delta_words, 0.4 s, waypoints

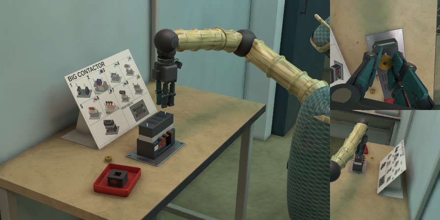R 12 755 1810, 0 100 1, 53 0 -85, 22. Camera 937, 1 40 92, 100 -1 0

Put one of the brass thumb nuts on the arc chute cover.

R down 11 tipaway 0 close 11
